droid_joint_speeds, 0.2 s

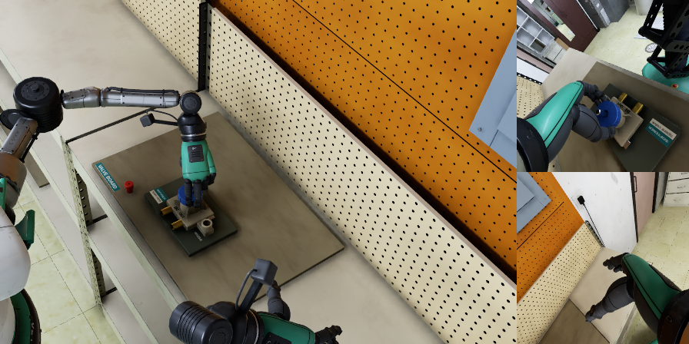R joints 104 47 -52 100 -110 92 -64, 551 -150 433, 44 70 -56, 70 -66 -28, 96, tips 15 -12 123, 21 106 124, 4 106 125, -13 107 122, -28 104 102. L joints 113 74 -110 84 131 -83 -83, 453 373 104, 0 1 -100, -2 100 1, 51, tips 15 -12 124, 24 -78 125, 6 -77 125, -10 -42 56, -22 -42 51. Torso joints 286. Base. Camera 321 -584 1261, 20 64 -74, 98 -20 8

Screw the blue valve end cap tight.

[0.00, 0.00, 0.00, 0.00, 0.00, 0.00, 0.00, 0.00, 0.000, 0.000, 0.000, 0.000, 0.000, 0.000, 0.000, 0.000, 0.000, 0.000, 0.000, 0.000, 0.000, 0.000, 0.000, -0.17, -0.38, 0.09, -0.43, 0.11, -0.59, -0.83, 0.63, 0.000, 0.000, 0.000, 0.000, 0.000, 0.000, 0.000, 0.000, 0.000, 0.000, 0.000, 0.000, 0.000, 0.000, 0.000, 0.000, 0.000, 0.000, 0.00]
